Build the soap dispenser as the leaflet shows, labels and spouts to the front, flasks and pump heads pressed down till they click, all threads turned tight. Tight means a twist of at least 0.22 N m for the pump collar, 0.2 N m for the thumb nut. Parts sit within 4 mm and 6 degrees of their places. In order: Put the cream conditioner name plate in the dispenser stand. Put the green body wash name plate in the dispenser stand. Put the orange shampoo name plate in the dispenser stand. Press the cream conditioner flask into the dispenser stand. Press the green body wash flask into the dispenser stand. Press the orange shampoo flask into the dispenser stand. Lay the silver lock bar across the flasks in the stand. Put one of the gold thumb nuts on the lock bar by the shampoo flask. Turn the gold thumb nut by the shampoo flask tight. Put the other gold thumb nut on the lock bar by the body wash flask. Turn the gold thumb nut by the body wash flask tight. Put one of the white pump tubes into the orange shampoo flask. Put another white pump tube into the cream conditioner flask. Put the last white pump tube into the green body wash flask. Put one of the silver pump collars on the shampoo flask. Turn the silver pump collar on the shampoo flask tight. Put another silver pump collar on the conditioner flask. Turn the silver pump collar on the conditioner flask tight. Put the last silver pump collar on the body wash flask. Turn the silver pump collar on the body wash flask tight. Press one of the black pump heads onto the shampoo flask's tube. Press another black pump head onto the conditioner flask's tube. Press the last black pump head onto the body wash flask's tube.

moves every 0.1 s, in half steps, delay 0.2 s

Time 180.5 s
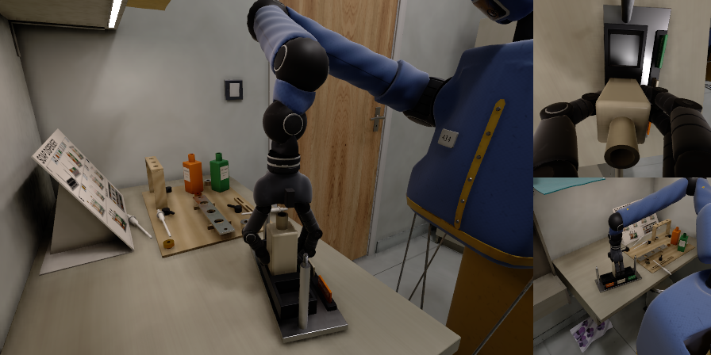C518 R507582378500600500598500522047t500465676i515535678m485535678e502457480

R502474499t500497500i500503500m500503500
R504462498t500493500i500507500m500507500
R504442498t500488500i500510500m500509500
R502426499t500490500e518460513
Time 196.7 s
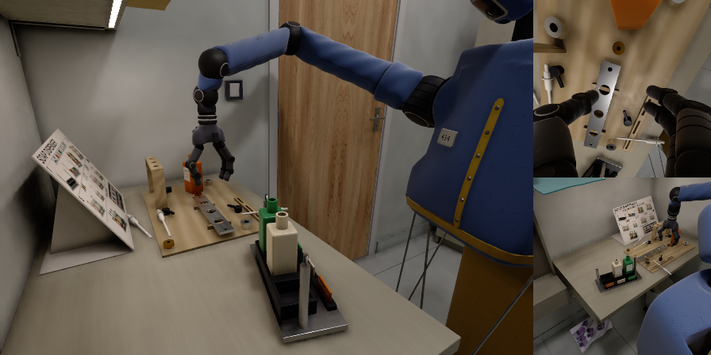C518 R450576485501600497572501569078t500450676i515549678m485549678e525458561

R464510547
R476506527
R488502511502500504500
hold
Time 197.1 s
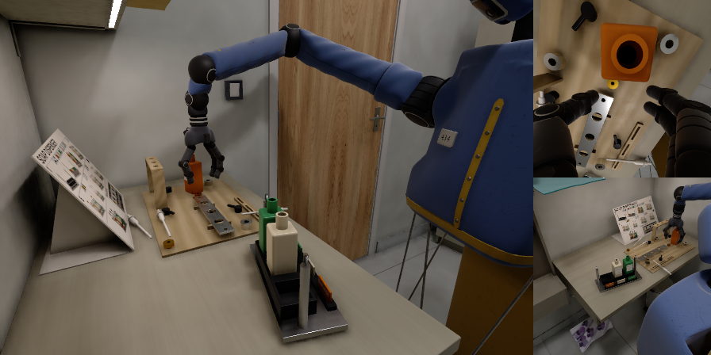C518 R441579496501600499569500572078t500450676i515549678m485549678e524459561

hold
hold
hold
R495500507t500504500i500496500m500496500
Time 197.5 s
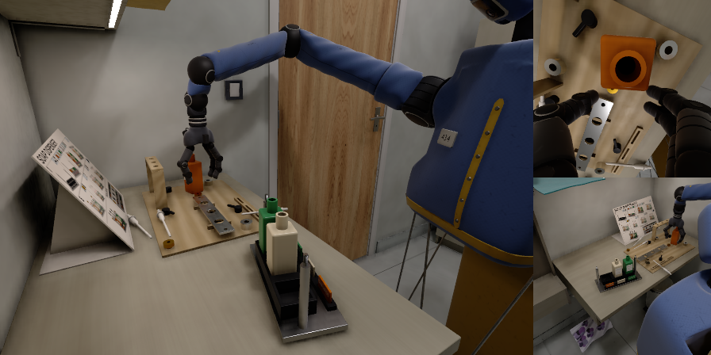C518 R440579497500600500569500572078t500450676i515549678m485549678e524459561

R486504516t500505500i500495500m500495500
R476508524i500495500m500495500
R471510527500498500500t500505500i500495500m500495500e486526499
R469508528t500505500i500495500m500495500e484538504
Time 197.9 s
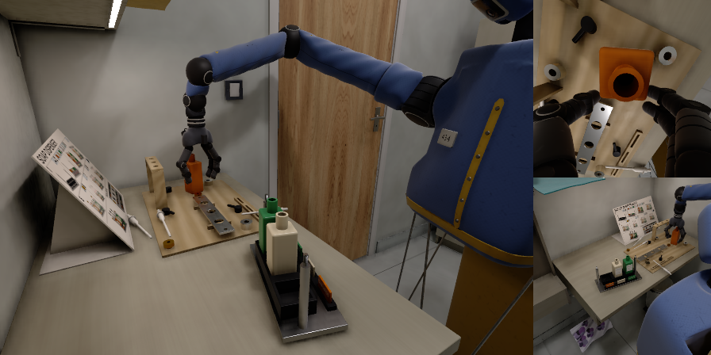C518 R437581500500600500569500572070t500454676i515545678m485545678e524461561

R473508526i500495500m500495500e486534503
R481506519t500505500i500495500m500495500
R490502510t500504500i500495500m500495500
R496498505t500504500i500495500m500495500
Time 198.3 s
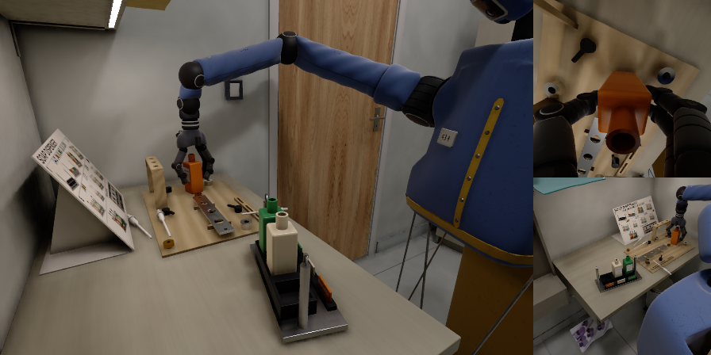C518 R431583506501600499568500573059t500459676i515540678m485540678e522466562

Rt500504500i500495500m500495500
Rt500504500i500495500m500495500
Rt500504500i500495500m500495500
Rt500504499i500496499m500496499
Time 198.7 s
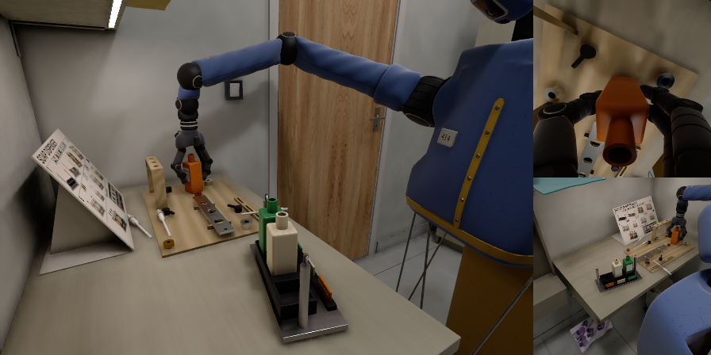C518 R430583507500600500568500573049t500463677i515535679m485534678e521466562

Rt500515496i500488497m500489497
Rt500526492i500481494m500481494
Rt500528491i500479494m500479494
Rt500529491i500478494m500478494
hold
Ri500477494
hold
hold
R504494498
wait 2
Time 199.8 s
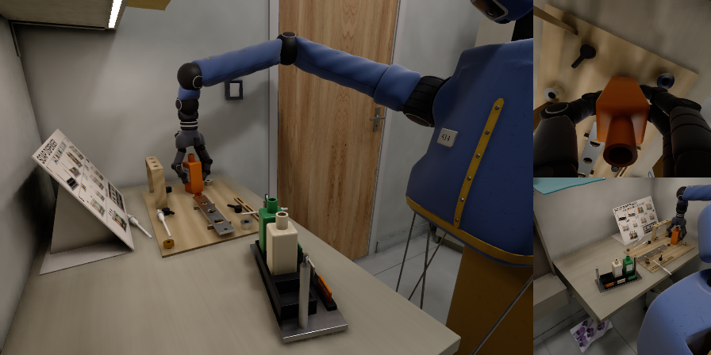C518 R430583507500600500568500573046t500465676i515534678m485534678e522466562

hold
R503484496
R505470493500498500500
R513458482500490500500
R522454465500482500500
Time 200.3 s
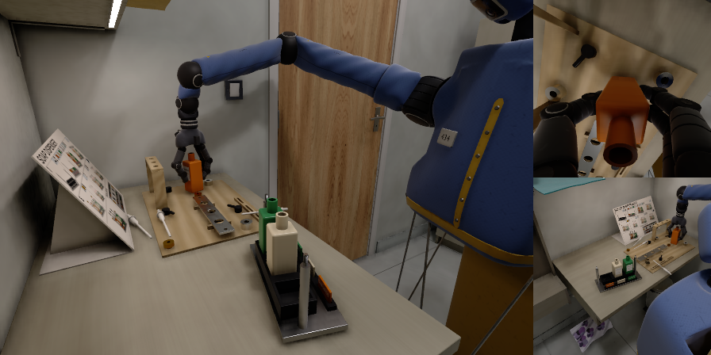C518 R431580506500600499568500573046t500465676i515534678m485534678e522465562

R536446440501470502500
R549444417501460502500e505464479
R555444403498456501500e503460471
R557450399497454499500e498464467
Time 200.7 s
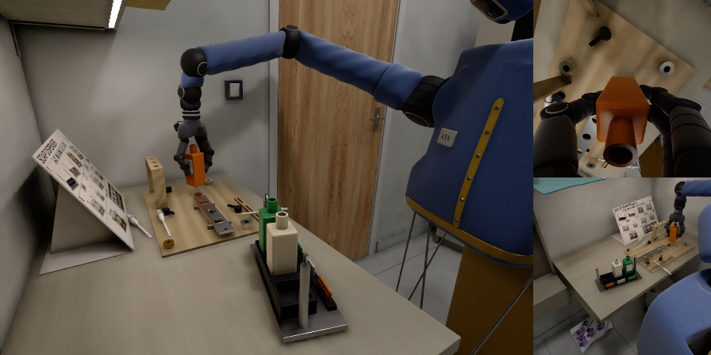C518 R437570494499600500551501586046t500465676i515534678m485534678e524457559

R557456399500454500500e496466463
R556460397500454500500e493468458
R557460395499454498500e492470455
R559462394499454498500e490470451
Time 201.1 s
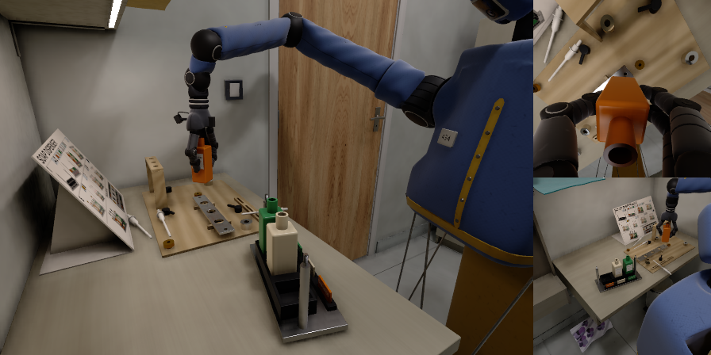C518 R449561473498600499519501598046t500466676i515534678m485534678e524448552

R557464395500456500500e491470448
R557464395500456500500e492468443
R559466394499454498500e493470440
R557468395499454498500e492472438
